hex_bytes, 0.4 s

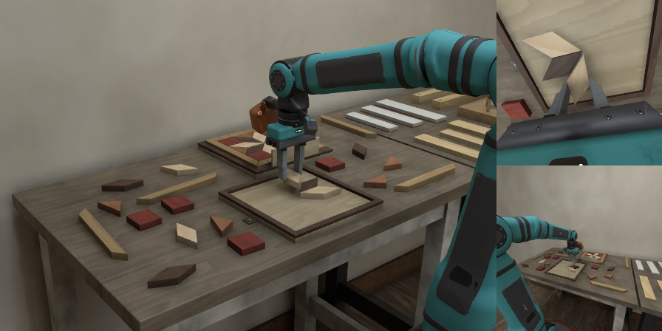R 98 559 1318, 0 100 0, -79 0 -61, 37. Base. Camera 615, 0 38 92, 100 0 0

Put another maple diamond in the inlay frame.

8277F88C1800800800B06800800800
